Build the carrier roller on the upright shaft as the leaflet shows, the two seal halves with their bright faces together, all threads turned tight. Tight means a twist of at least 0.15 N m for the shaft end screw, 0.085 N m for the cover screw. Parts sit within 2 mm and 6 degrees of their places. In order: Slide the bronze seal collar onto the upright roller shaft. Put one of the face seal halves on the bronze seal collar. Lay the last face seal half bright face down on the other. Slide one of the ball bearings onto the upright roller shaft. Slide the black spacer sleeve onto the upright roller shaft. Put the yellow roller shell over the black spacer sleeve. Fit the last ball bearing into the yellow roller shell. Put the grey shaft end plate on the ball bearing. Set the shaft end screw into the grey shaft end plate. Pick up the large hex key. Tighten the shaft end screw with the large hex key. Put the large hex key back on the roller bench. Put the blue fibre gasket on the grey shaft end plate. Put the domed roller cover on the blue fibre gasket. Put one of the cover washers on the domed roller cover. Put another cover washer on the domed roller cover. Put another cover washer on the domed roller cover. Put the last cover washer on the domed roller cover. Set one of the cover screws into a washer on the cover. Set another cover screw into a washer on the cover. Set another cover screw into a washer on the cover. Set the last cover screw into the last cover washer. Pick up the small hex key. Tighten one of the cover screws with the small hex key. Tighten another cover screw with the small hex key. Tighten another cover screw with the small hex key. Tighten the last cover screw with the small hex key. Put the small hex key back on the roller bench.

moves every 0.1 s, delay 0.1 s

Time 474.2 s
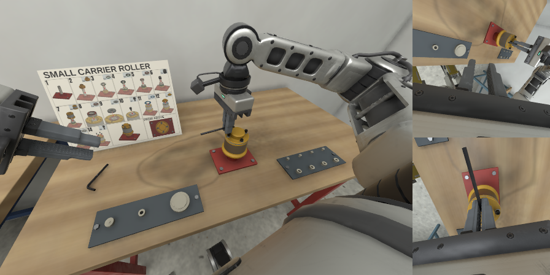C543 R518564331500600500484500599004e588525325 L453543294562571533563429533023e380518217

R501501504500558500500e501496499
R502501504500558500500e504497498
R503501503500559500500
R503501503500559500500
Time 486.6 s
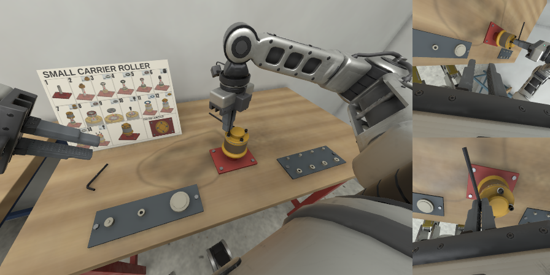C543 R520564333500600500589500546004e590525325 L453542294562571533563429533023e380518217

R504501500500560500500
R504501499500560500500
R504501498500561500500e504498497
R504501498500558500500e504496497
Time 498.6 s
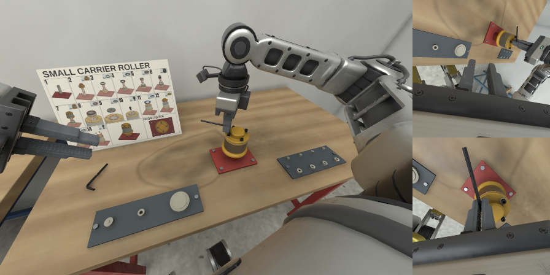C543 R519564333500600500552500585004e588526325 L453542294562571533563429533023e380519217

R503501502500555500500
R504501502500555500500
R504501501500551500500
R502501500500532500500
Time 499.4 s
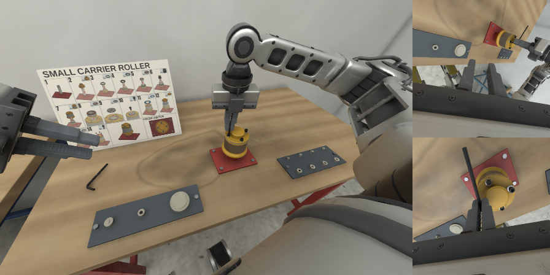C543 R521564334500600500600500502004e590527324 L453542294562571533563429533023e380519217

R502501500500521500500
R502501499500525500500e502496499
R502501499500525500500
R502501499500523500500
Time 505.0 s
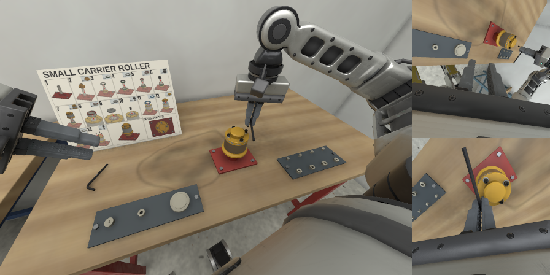C543 R536558332500600500400500493004e602527316 L453542294562571533563429533023e380519217

R506503500500456500500
R504501500500469500500
R501501500500483500500
hold
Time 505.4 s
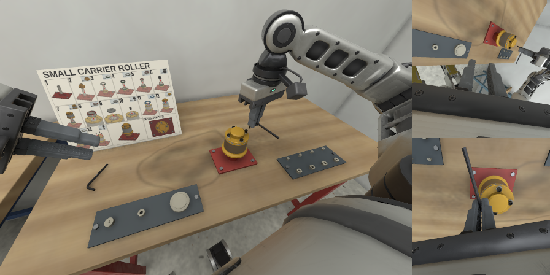C543 R538559333500600500420500439004e603528314 L453542294562571533563429533023e380519217

R500500500
hold
R500500500500499500500
R498503503500493500500
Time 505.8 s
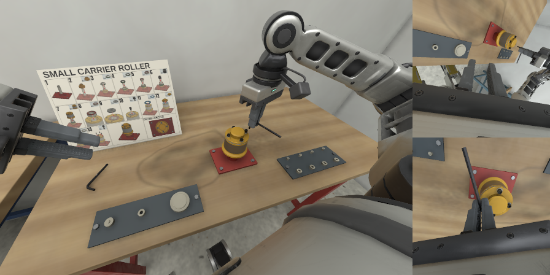C543 R538560333500600500422500437004e603528314 L453542294562571533563429533023e380519217

R496507506499487500500e498498503
R497507505499490500500e499499501
R499504502
R500503500501501500500
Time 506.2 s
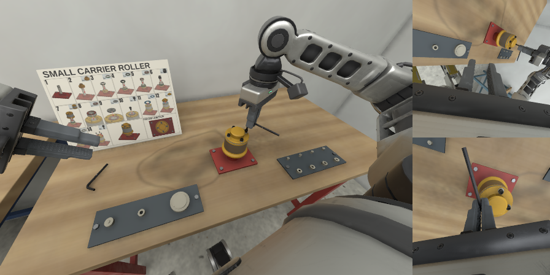C543 R537562334500600499431500428004e603528315 L453542294562571533563429533023e380519217

R500503500500504500500
R500502500500509500500
R500501500500513500500
R499502499500515500500
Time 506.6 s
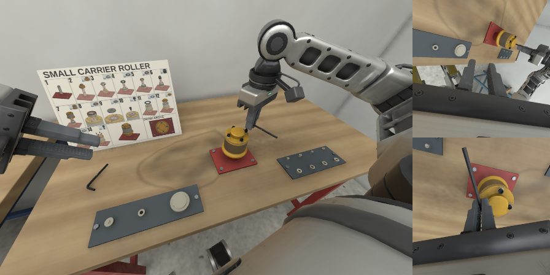C543 R536563334500600500423500437004e603528315 L453543294562571533563429533023e380519217

R499502499500515500500
R500502500500509500500
R500501500
hold
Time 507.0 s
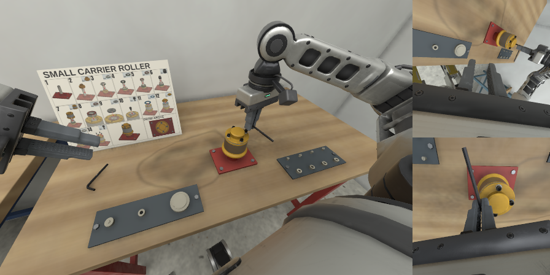C543 R536563334500600500415500448004e603528315 L453543294562571533563429533023e380519217

hold
R498501499500524500500
R497501499500548499500
R496501499500557499500
R496501500500558500500
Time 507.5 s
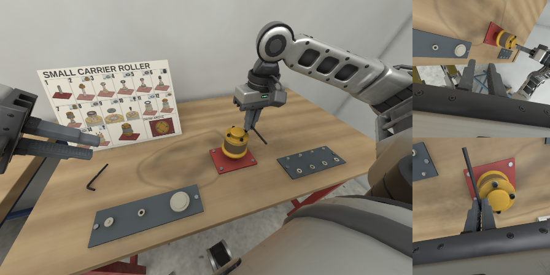C543 R535563334500600500400500490004e602528316 L453543294562571533563429533023e380519217

R496501501500558500500
R496501502500558500500e497497503
R497501503500558500500
R498501503500558500500
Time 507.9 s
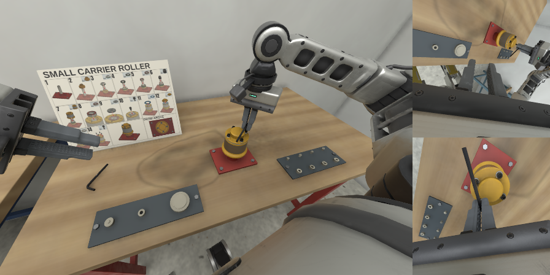C543 R534563334500600500427500569004e601528317 L453543294562571533563429533023e380519217

R498501504500558500500
R499501504500558500500
R500501504500558500500
R501501504500558500500
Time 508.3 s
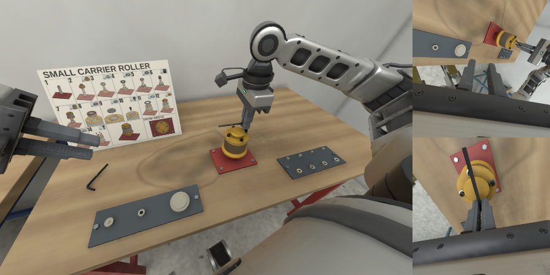C543 R533563336500600500504500600004e600528317 L453543294562571533563429533023e380519217

R502501503500558500500e502497499
R502501503500558500500
R503501502500558500500
R504501502500558500500
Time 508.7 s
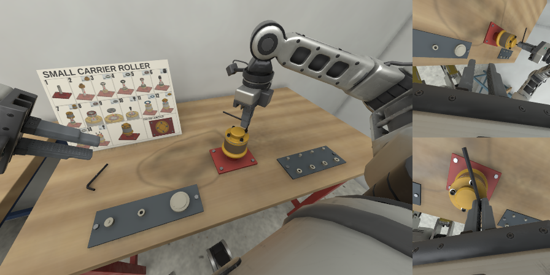C543 R534563337500600500579500562004e600527317 L453542294562571533563429533023e380519217

R504501501500558500500
R504501500500558500500
R504501499500558500500
R504501498500558500500e504496497
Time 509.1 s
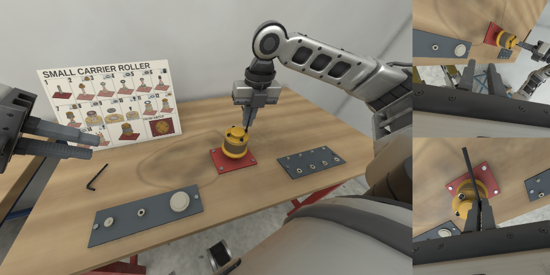C543 R535563338500600500598500481004e601528316 L453542294562571533563429533023e380519217

R503501497500558500500
R503501497500555500500
R502501497500541500500
R501500498500525500500
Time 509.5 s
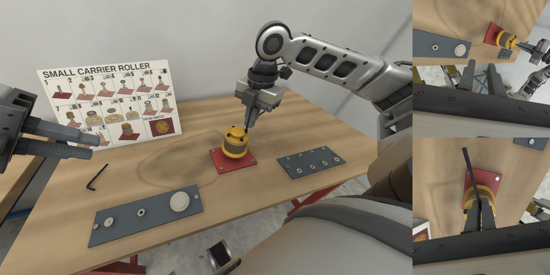C543 R537563337500600500553500415004e603527315 L453542294562571533563429533023e380519217

R500497499
R500494500500498500500
R499494502500475500500
R497497503500453500500
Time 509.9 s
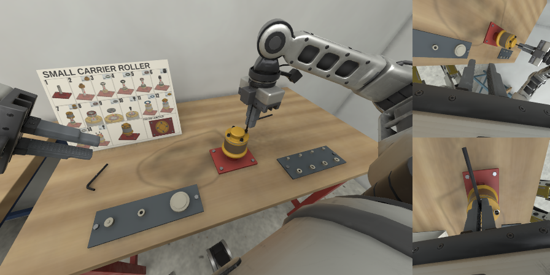C543 R537562337500600500547500412004e603526315 L453542294562571533563429533023e380519217

R496500503500442500500
R497500502500441500500e497499503
R496500501500441500500
R496500500499440500500
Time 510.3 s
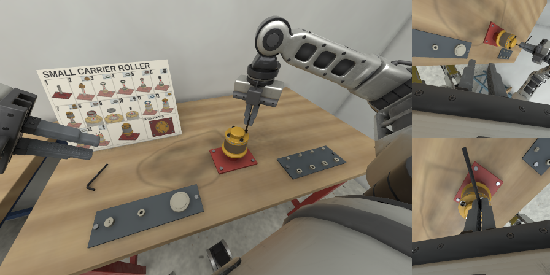C543 R536562338500600500597500475004e601527316 L453542294562571533563429533023e380519217

R496500500499440500500
R496500499500441500500
R496500498500441500500
R497500497500440500500e500497501
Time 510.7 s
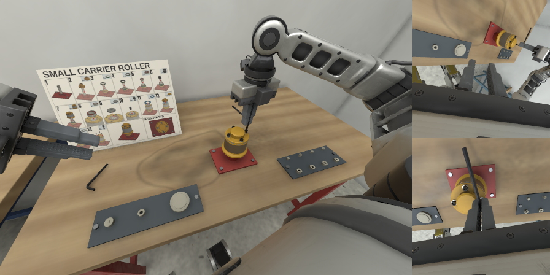C543 R534562337500600500581500559004e599528318 L453542294562571533563429533023e380519217

R498500496500440500500
R499499496500441501500
R499500495500441500500
R500500496500440500500
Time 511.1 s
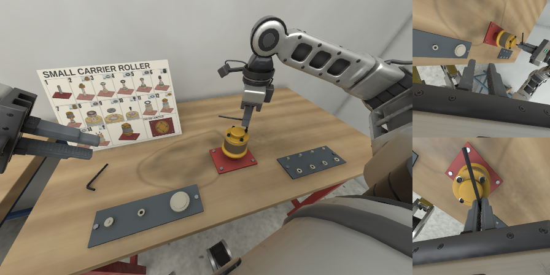C543 R533561336500600500506500600004e600527318 L453542294562571533563429533023e380519217

R501500496500440500500
R503500496500441500500
R503500497500441500500
R504500498500440500500
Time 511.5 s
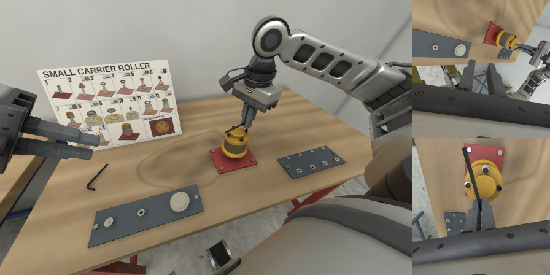C543 R534562334500600500427500568004e600528317 L453542294562571533563429533023e380519217

R504500499500440500500e503498497
R505500499500441500500e504497496
R504500500500441500500e503499497
R504500501500440500500e504500497
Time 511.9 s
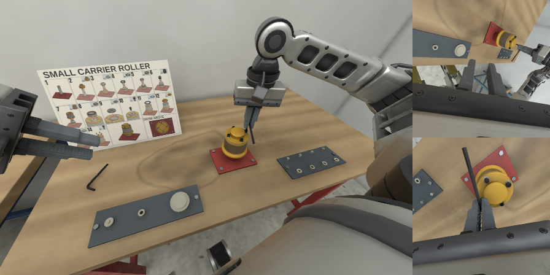C543 R535562334500600500401500487004e602528315 L453543294562571533563429533023e380519217

R504500502500440500500
R503500503499445500500
R502501502500466500500
R500503501500488500500
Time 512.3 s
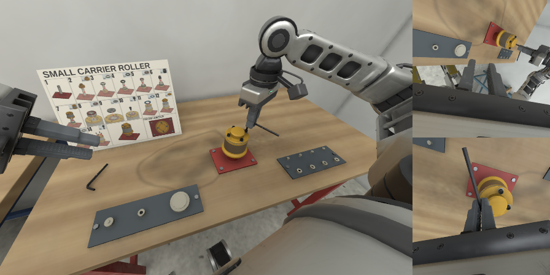C543 R537562335500600500442500419004e603528315 L453542294562571533563429533023e380519217

R500504500500500500500
R500505500500504500500
R499504499500514500500
R499502499500521500500
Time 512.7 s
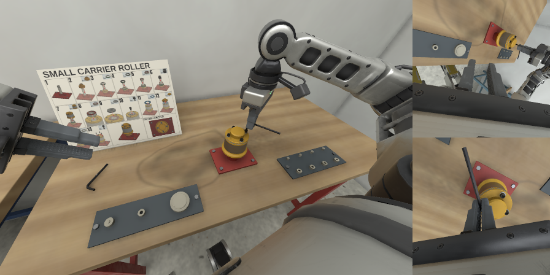C543 R537563335500600500441500419004e603529315 L453542294562571533563429533023e380519217

R499501499500516500500
hold
hold
hold
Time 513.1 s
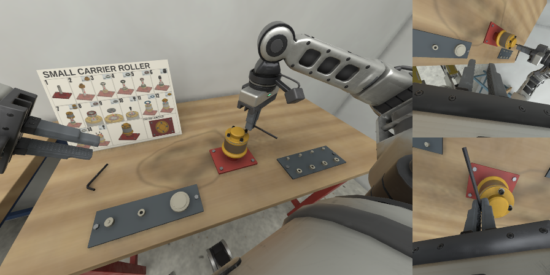C543 R537563334500600500427500431004e603529315 L453542294562571533563429533023e380519217

R498501499500525500500
R497501498500550500500
R496501499500559500500
R496501499500560500500e496498503
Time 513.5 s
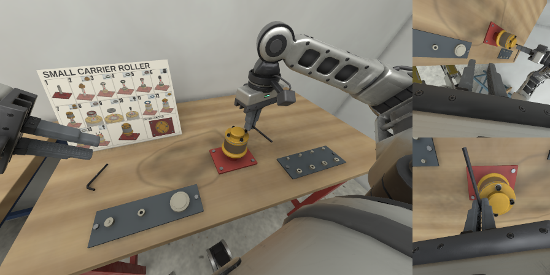C543 R536563334500600500404500471004e602529315 L453542294562571533563429533023e380519217

R496501501500561500500e496497503
R496501501500561500500e497498503
R496501502500560500500
R497501503500560500500
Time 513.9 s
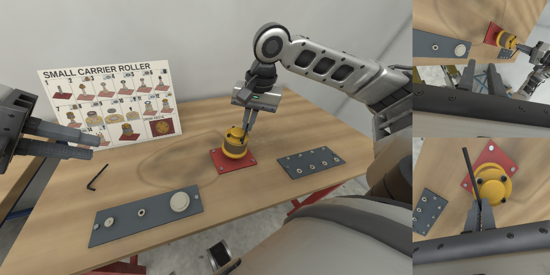C543 R534563334500600500418500557004e601528317 L453542294562571533563429533023e380519217

R498501504500561500500
R499501504500561500500
R500501504500561500500
R501501504500561500500
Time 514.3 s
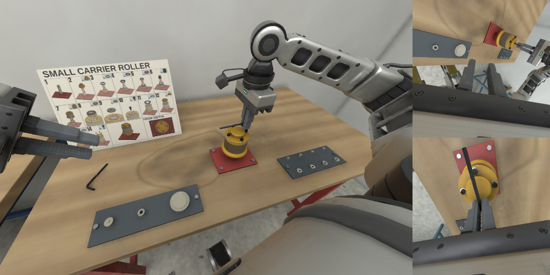C543 R533563336500600500493500600004e600528317 L453542294562571533563429533023e380519217

R501501504500560500500e500497500
R502501504500560500500e502495499
R503501503500561500500
R504501502500561500500
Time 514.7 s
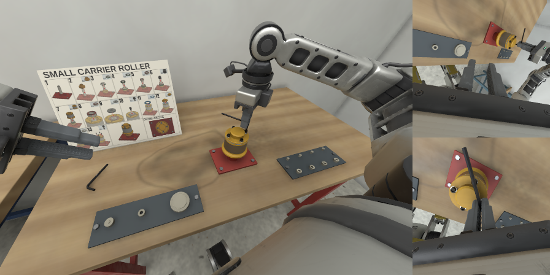C543 R533563337500600500573500568004e600527317 L453542294562571533563429533023e380519217

R504501501500560500500
R504501500500560500500
R504501499500561500500
R504501498500561500500
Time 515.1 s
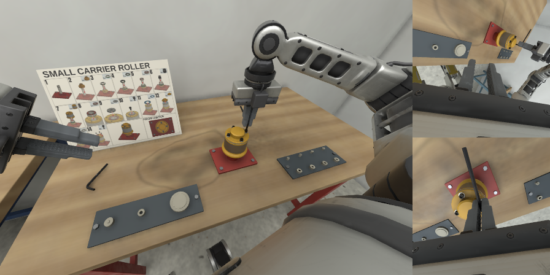C543 R535563338500600500599500485004e601527316 L453542294562571533563429533023e380519217

R504501497500560500500
R503501497500557500500
R502501497500543500500
R501500498500526500500
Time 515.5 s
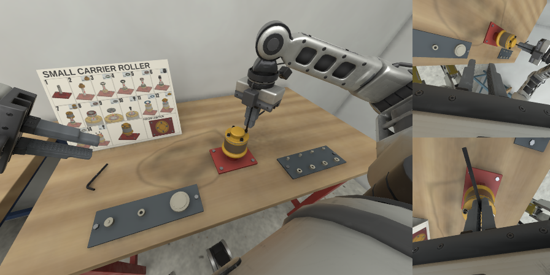C543 R537563337500600500554500416004e603527315 L453542294562571533563429533023e380519217

R500497499500511500500e501496500
R500494500500498500500
R499494502500475501500
R497497503500453500500
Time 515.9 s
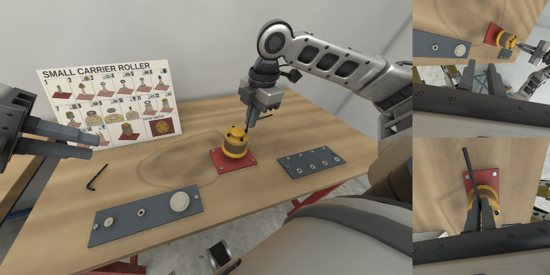C543 R537562337500600500547500412004e603527315 L453542294562571533563429533023e380519217

R497500503500442500500
R496500502500441500500
R496500501500441500500
R496500500500440500500e497499503
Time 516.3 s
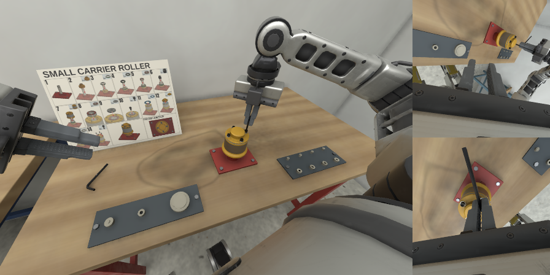C543 R535562338500600500597500475004e601528316 L453542294562571533563429533023e380519217

R496500500500440500500e498497502
R496499499500441500500
R496500497500441500500
R497501497500440500500
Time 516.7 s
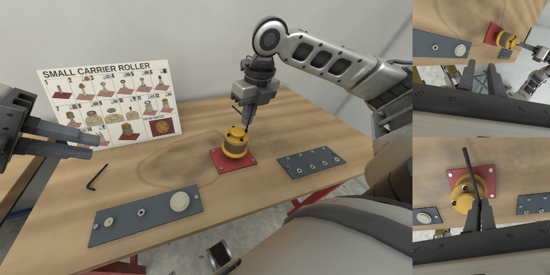C543 R534562337500600500581500559004e600527317 L453542294562571533563429533023e380519217

R498500496500440500500
R499500496500441500500
R499500496500441500500
R500500496500440500500
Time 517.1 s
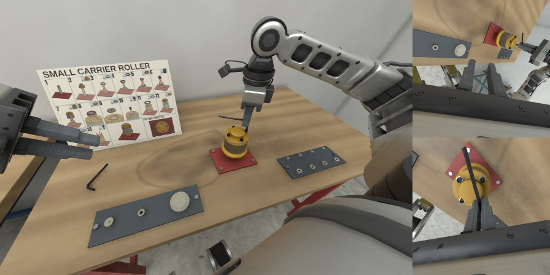C543 R533562336500600500506500600004e600528318 L453542294562571533563429533023e380519217

R501500496500440500500
R503500496500441500500e504498497
R504500497500441500500e505497496
R504499498500440500500e503499497
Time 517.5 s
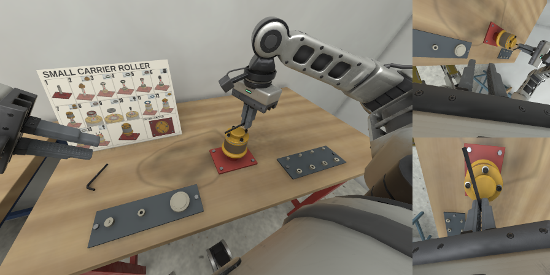C543 R534562334500600500427500568004e601528317 L453542294562571533563429533023e380519217

R504500498500440500500e503500497
R504500499500441500500
R504500500500441500500
R504500501500440500500
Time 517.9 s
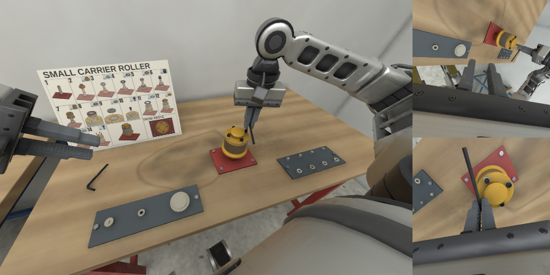C543 R535562334500600500401500487004e602529316 L453543294562571533563429533023e380519217

R504500503500440500500
R503500503500445500500
R502502502499466500500
R501503501500488500500
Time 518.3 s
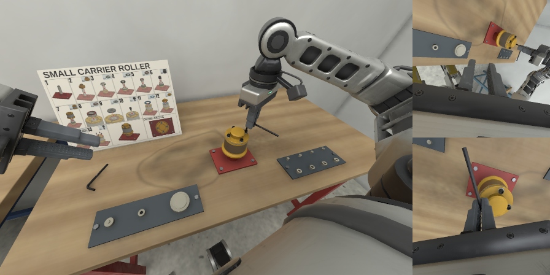C543 R537562334500600500442500419004e603529315 L453543294562571533563429533023e380519217

R500504500500500500500
R500504499500504500500
R499503499500514500500
R499502499500521500500
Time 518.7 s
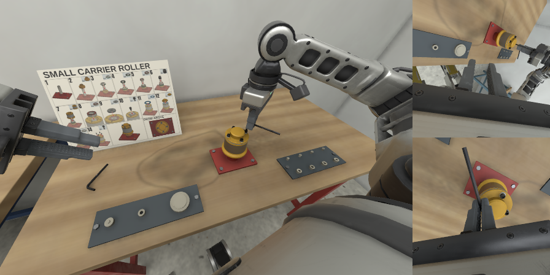C543 R537564334500600500441500419004e603530314 L453543294562571533563429533023e380519217

R499501499500516500500
hold
R500501500
hold
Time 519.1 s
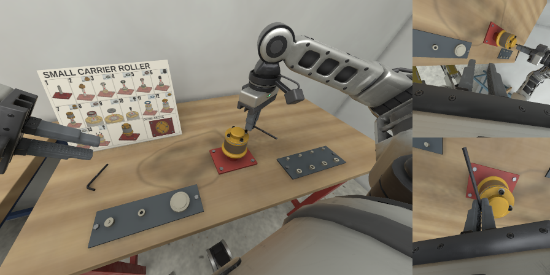C543 R537564334500600500427500431004e603530315 L453543294562571533563429533023e380519217

R500501500500504500500
R498501499500525500500e499497501
R497501498500547500500
R496501499500558500500
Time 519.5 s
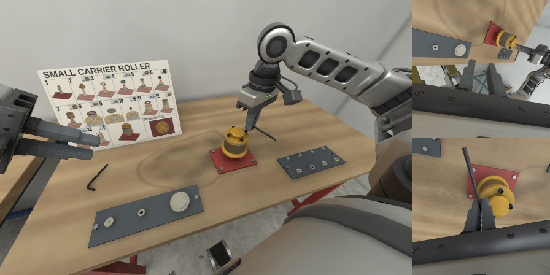C543 R536564334500600500413500451004e603529315 L453543294562571533563429533023e380519217

R496501500500560500500
R496501501500561500500
R496501501500561500500
R496501502500561500500e497498503
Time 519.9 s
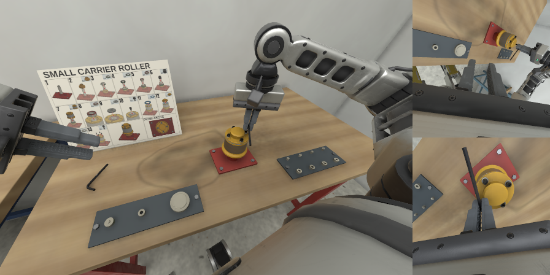C543 R534564334500600500407500537004e601529316 L453543294562571533563429533023e380519217

R497501503500560500500e496497503
R498501504499560500500
R499501504500561500500
R500501504500561500500
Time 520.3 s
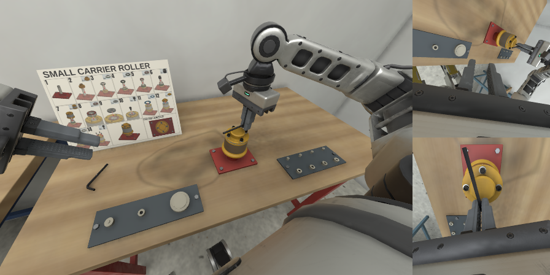C543 R533564335500600500471500596004e600529317 L453542294562571533563429533023e380519217

R501501504500561500500
R502501504500561500500
R502501504500560499500e501497500
R503501503500560500500
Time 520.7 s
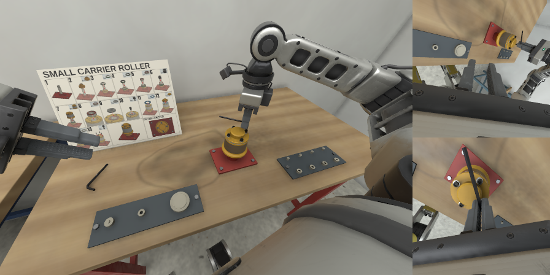C543 R533564337500600501557500582004e600529317 L453542294562571533563429533023e380519217

R504501502500561500500
R504501501500561500500
R505501500500560500500
R505501499500560500500
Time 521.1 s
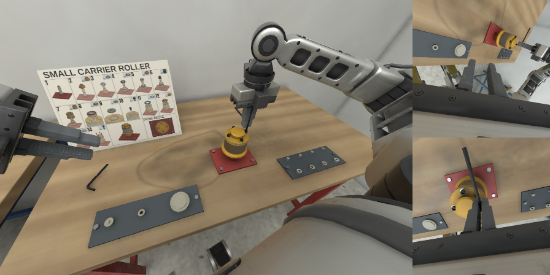C543 R535564338500600500600500507004e601528316 L453543294562571533563429533023e380519217

R504501498500561500500
R504501498500561500500
R503501497500557500500e504496497
R502501497500542500500
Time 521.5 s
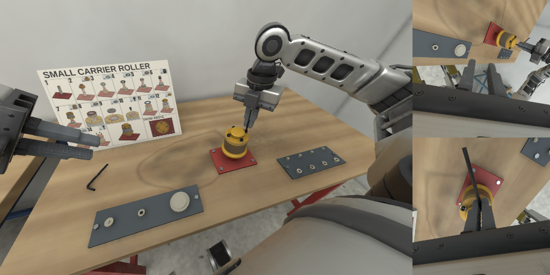C543 R537564337500600500568500427004e603528315 L453543294562571533563429533023e380519217

R501500498500526500500
R500496499
R500494500499498500500
R499494502500475500500
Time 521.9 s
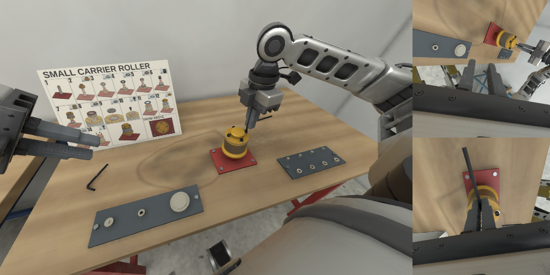C544 R537563336500600500541500409004e603527315 L453543294562571533563429533023e380519217

R498497503500453500500
R497500503500442500500
R496501502500441500500
R496500501500441500500
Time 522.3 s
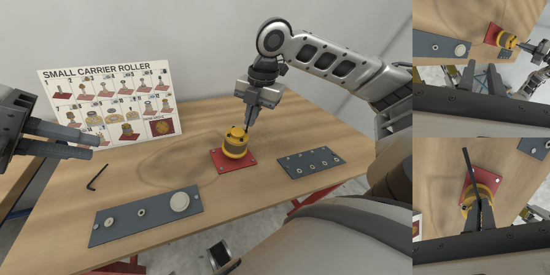C543 R536562338500600500589500455004e601528316 L453543294562571533563429533023e380519217

R495500501500440500500e498498503
R495500500500440500500
R496499499500441500500
R497500497500441500500
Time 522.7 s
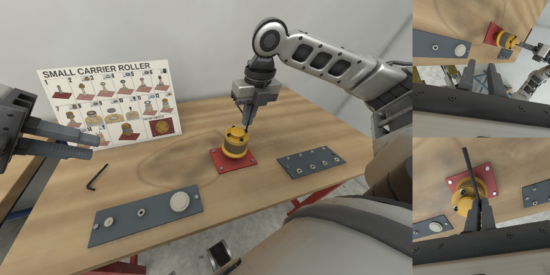C543 R534562338500600500591500540004e600528317 L453542294562571533563429533023e380519217

R497500497500440500500
R498500496500440500500
R499500496500440500500
R500500496500441500500
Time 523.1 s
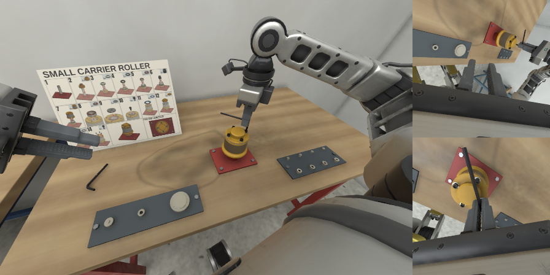C543 R533562336500600500527500596004e600529318 L453542294562571533563429533023e380519217

R500500496500441500500
R501500496500441500500e503498498
R502500496500440500500e504497497
R503500497500440500500
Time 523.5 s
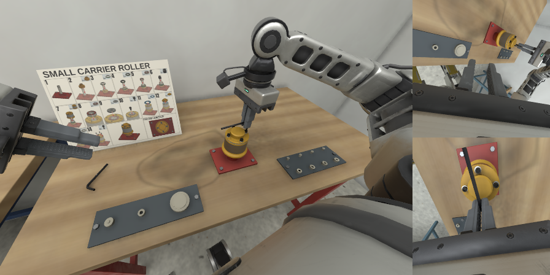C543 R533562335500600500443500582004e600528317 L453542294562571533563429533023e380519217

R504500498500441500500
R504500499500441500500
R504500499500440500500
R504500500500440500500
